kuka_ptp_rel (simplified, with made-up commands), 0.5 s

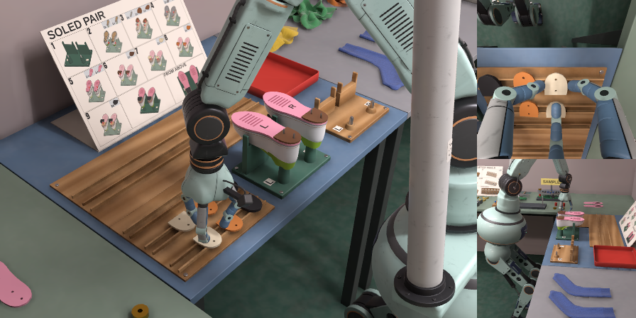R joints -39 25 121 -15 26 -9, 291 264 48, 0 0 -100, 49 87 0, 43, tips 0 -29 147, 25 14 146, -26 14 147. Torso joints 223. Base. Camera -301 861 849, 52 -60 -61, -75 -66 1

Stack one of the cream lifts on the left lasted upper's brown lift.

PTP_REL {A1 0.50, A2 3.06, A3 -0.19, A4 -1.53, A5 -2.86, A6 1.22}
